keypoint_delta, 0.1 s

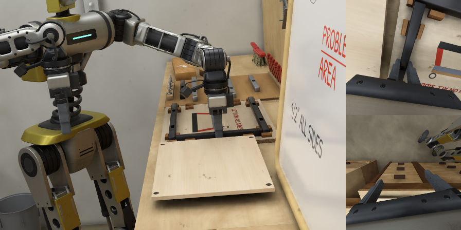R -287 334 1161, 0 100 1, -20 -1 98, 110. L 84 466 1353, 0 100 0, 2 0 100, 19. Base. Camera 492, -3 28 96, 100 10 0

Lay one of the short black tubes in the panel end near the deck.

R500500500 L500500500500500513500500487 B500500500
